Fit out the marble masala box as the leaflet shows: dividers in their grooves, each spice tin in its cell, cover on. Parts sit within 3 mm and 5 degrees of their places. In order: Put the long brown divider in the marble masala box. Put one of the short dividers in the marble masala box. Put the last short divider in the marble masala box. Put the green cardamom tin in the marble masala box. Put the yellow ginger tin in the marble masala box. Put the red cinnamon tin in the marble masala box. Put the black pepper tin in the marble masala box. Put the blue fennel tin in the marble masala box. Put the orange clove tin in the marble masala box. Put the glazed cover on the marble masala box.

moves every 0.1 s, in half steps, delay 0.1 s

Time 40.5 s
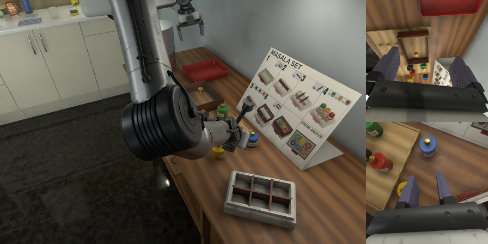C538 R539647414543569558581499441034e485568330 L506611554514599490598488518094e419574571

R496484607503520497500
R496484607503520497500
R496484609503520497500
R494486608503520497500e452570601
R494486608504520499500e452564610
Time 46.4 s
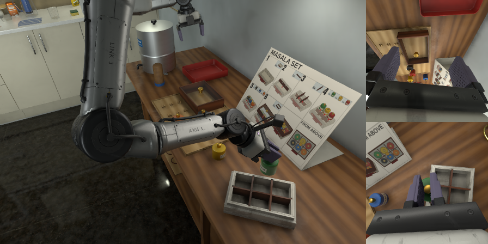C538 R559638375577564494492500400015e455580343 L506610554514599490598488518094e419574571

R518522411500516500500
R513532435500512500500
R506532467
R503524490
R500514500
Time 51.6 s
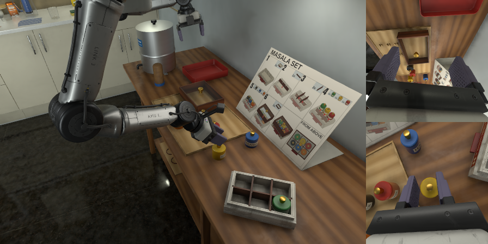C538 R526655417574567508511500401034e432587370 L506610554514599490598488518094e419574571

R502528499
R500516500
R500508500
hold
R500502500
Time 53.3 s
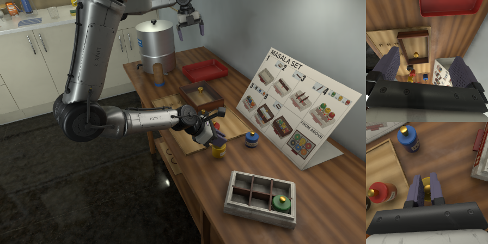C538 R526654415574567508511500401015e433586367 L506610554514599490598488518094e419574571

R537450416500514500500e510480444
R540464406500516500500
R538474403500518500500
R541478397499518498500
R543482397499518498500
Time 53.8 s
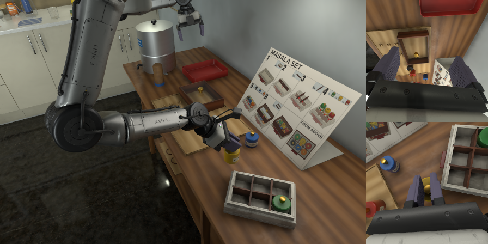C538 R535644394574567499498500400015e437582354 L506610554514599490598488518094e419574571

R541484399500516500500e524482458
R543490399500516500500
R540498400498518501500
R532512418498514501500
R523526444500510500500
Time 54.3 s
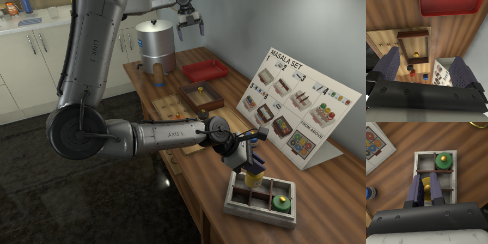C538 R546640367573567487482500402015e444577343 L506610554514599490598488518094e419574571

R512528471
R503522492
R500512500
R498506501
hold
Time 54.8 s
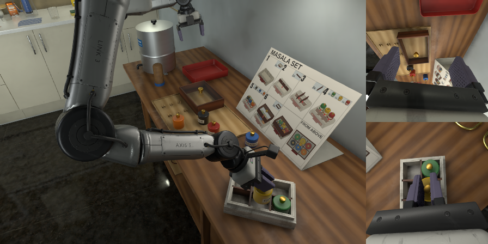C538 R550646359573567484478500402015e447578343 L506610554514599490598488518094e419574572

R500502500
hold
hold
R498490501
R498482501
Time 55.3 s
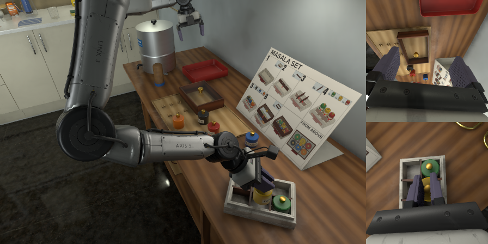C538 R550647359573567484478500402015e447578343 L506610554514599490598488518094e419574572

R499486498499500498500
hold
R500502500499500498500
hold
hold
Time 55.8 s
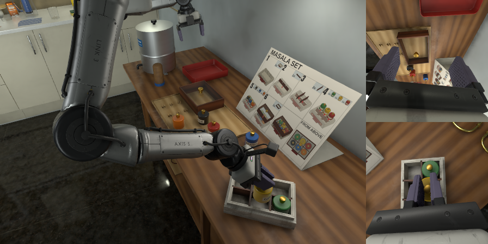C538 R549644359573566483478500402015e446578343 L506610554514599490598488518094e419574572

hold
R501510502
R501522502
R498530501
R497534499e497520529
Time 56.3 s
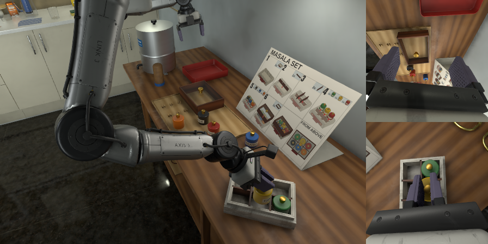C538 R550647359573566483478500402015e446579344 L506610554514599490598488518094e419574572

R499534498e499520530
R501530502e503516523
R502518499499502498500e503510514
R499510498499502498515e502504506
R498506501500500500500e501502502
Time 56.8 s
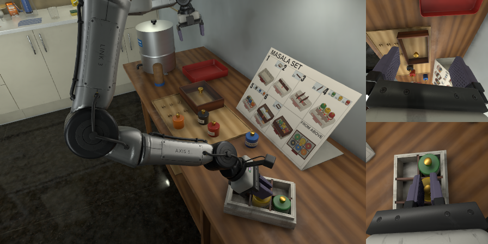C538 R550655359574565483477500403015e447583350 L506610554514599490598488518094e419574571

Re501502502
R500500500
hold
hold
hold
hold
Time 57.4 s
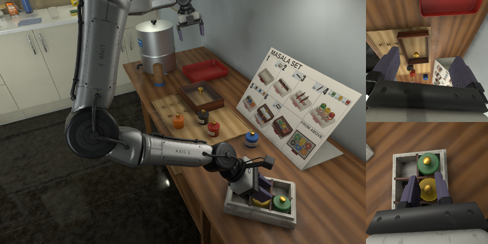C538 R549655359574565483478500403030e447583351 L506610554514599490598488518094e419574571

R499476503
R497452510500498500504
R488444539500490500500
R478450574500484500500
R470464598500480500500e478496504
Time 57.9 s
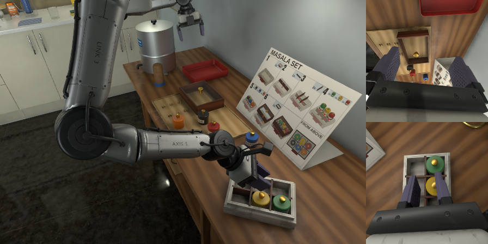C538 R548646365574565486482500402034e445580346 L506611553514599490598488518094e419574571

R470478607500478500500e481504516
R468488608501476502500e486510523
R468492608501476502500e488512524
R466496609500476500500e492514527
R467496610500476500500
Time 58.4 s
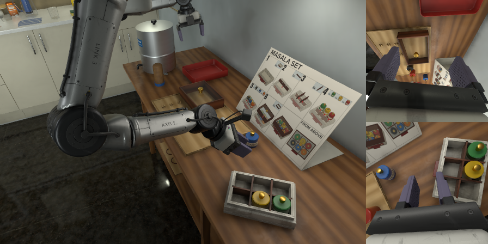C538 R539641393575566502503500400034e440581350 L506611554514599490598488518094e419574571

R466494609500478500500
R466494609500478500500
R466496609501476502500
R466498609501476502500e504520537
R466502609503476501500e501522545
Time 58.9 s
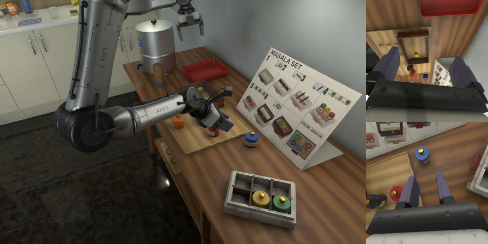C538 R530640423572567518524499403034e440586358 L506610554514599490598488518094e419574571

R465510605502476499500
R472520587500480500500
R480528564501486502500
R488528535501492502500
R494524513
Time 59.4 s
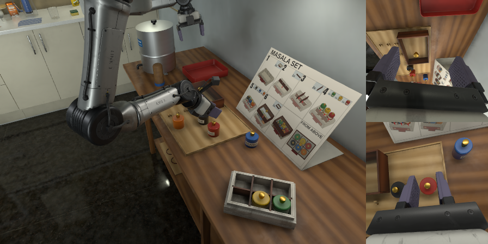C538 R522644446568567530541500409034e442591370 L506610554514599490598488518094e419574571

R498514501
R502506499
R500504500
R500502500
hold
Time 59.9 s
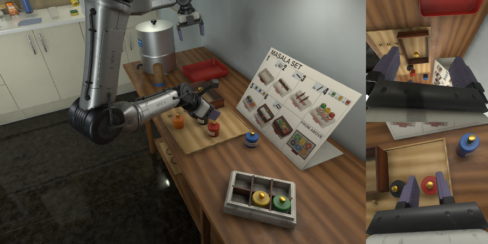C538 R522647447568567531541500409034e442592371 L506610554514599490598488518094e419574571

hold
R507516501
R513534506
R514540507
R506536504
R502528499
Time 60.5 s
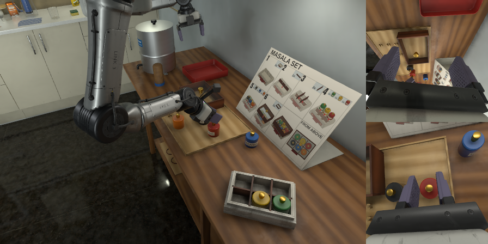C538 R524653447568567531541500409034e444593374 L506610554514599490598488518094e419574571

R500518500
R500508500
R500504500
hold
hold
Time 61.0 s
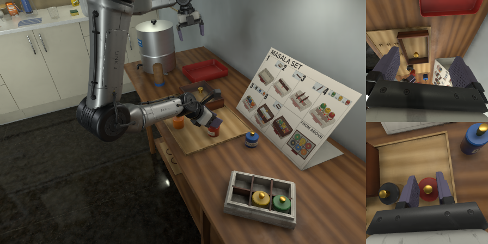C538 R524658447568567531541500409034e445594376 L506610554514599490598488518094e419574571

R500500500500500500466
hold
hold
hold
hold
hold
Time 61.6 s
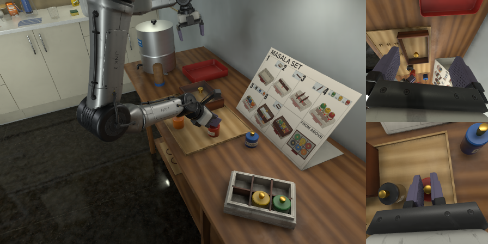C538 R524658447568567531541500409015e445594376 L506610554514599490598488518094e419574571

hold
hold
R499480498e492496497
R500460494500502500500e490494485
R506448465500508500500e487486467
R512446433499516498500
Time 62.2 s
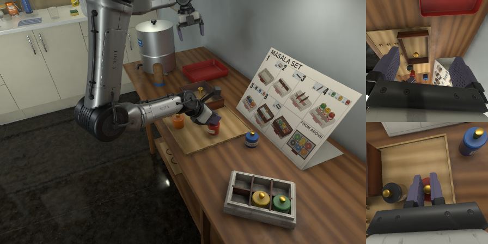C538 R524652446568567530540500408015e443592373 L506611554514599490598488518094e419574571

R513456409499520498500
R515470399500524500500
R518480394500526500500
R517486392500526500500e476474462
R514488391500524500500e476474467
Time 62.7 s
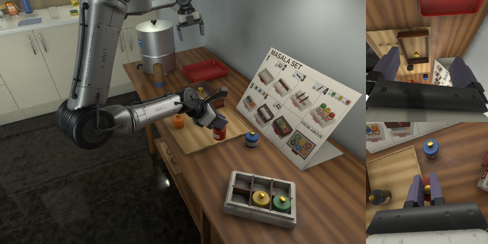C538 R528643423572567517523500403015e438586362 L506610554514599490598488518094e419574571

R515488393500526500500e480474467
R517490392499526498500e485476469
R515490393499526498500e488476470
R514492391498526501500e490476470
R514492391498526501500e493478473
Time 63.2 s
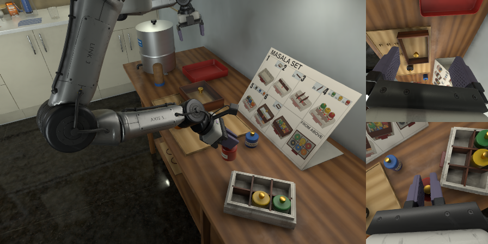C538 R532640394575567500499501400015e434579352 L506610554514599490598488518094e419574571

R515500393500524500500e497482475
R513508398500524500500
R510520418500520500500
R506530446500514500500
R503528475
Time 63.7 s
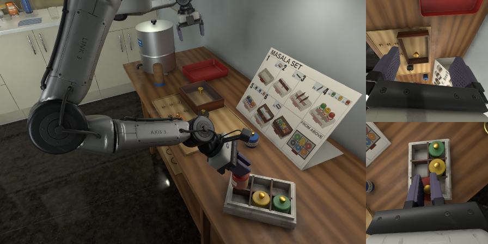C538 R536641367572567484478500403015e434575346 L506610554514599490598488518094e419574572

R501520493
R502512499
R500508500
hold
hold
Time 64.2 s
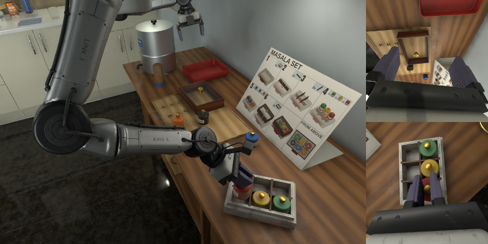C538 R536646363572567482475500403015e435577348 L506610554514599490598488518094e419574572

hold
R500510500
R500522500
R498530501
R498532501
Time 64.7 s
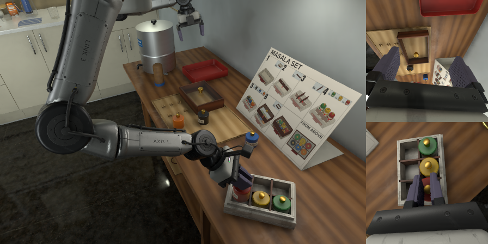C538 R536650363572567482475500403015e435578349 L506610554514599490598488518094e419574572

R500530500
R500526500
R500518500
R500510500500500500515
R502506499
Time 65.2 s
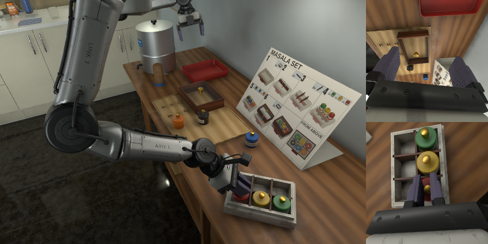C538 R536656363572567482475500403015e436581354 L506610554514599490598488518094e419574572

hold
R500500500
hold
hold
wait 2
R499476503
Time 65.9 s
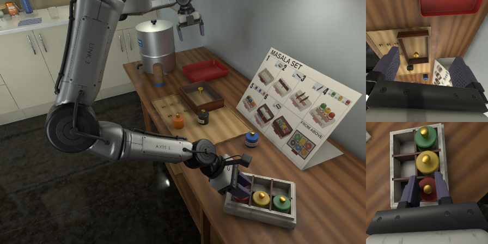C538 R536657363572567482475500403030e436582354 L506610554514599490598488518094e419574572

R497450510500498500504e487480479
R490442540500490500500
R484450578500480500500
R479464603499474498500
R479476610499472498500
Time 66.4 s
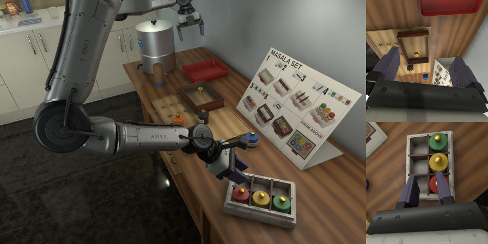C538 R534646372573567487482500402034e433578350 L506611554514599490598488518094e419574571

R478486612500472500500e495510519
R477492615502470499500
R475494616501470497500
R476494613501470497500
R476494613500470500500
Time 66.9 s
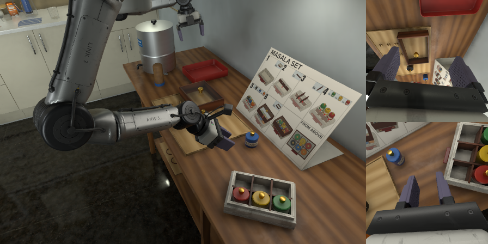C538 R528642403575566507509500400034e432580355 L506610554514599490598488518094e419574571

R476494613500470500500e515522526
R475494614502472499500
R473494614502472499500
R476494611500470500500
R476496611500470500500
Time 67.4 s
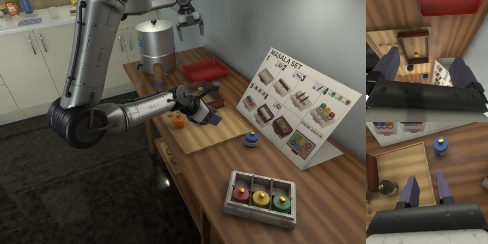C538 R521640433571565527535500406034e436586363 L506610554514599490598488518094e419574571

R474502612502470499500e530528542
R473508610502472499500e528526547
R477518593500476500500e529522545
R485528569500480500500e526518537
R492530538e516512524
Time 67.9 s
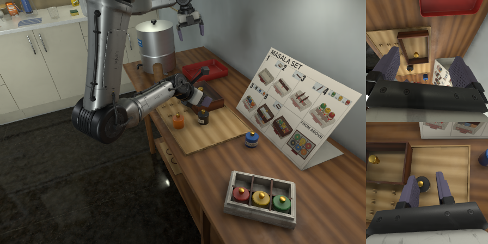C538 R514642462562565544558500419034e444593374 L506610554514599490598488518094e419574571

R497522514500496500500e506504510
R498514501
R499508498
hold
hold
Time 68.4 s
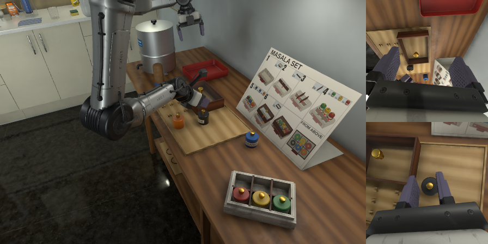C538 R513647467560565547562499422034e446595377 L506610554514599490598488518094e419574571

hold
R506518504
R512534508
R510540509
R506538504
